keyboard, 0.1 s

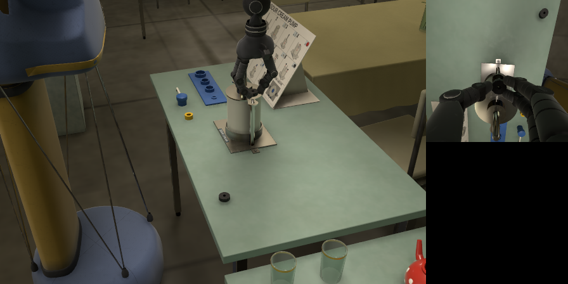R 106 669 1304, 0 100 1, -96 0 -27, 19, tips 0 -20 176, 15 21 178, -15 22 178. Base. Camera 876, -2 55 84, 100 3 0

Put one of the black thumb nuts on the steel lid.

> d1 f2 x15
